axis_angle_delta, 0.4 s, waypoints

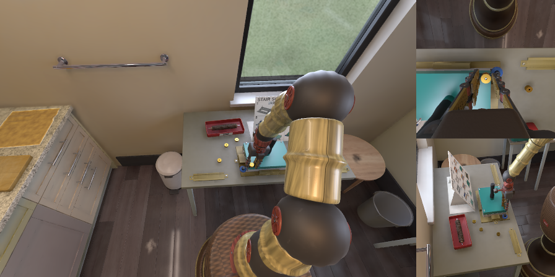R 435 -190 97, 0 0 -100, 17 98 0, 32. Base. Camera 48 169 951, 58 -16 -80, -27 -96 0

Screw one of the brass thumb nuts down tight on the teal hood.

position: 0.0 0.0 0.0; rotation: -0.01 0.00 1.00 45.6; gripper: 3.3
base: 0.0 0.0 0.0
